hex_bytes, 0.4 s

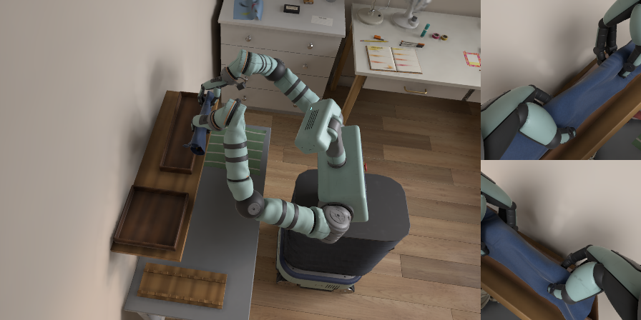R -82 948 863, -19 92 -35, -98 -16 10, 7, tips 14 31 104, 18 57 104, 0 44 108. L -93 951 748, -5 98 18, 97 9 -21, 8, tips 14 -25 104, 17 -50 103, 1 -41 107. Base. Camera 2111, 3 83 55, 100 -4 0

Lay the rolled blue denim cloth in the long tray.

7D78C6820800800800FFF80080080080080080080080080080A733817800800800FFF800800800800800800800800800800800800
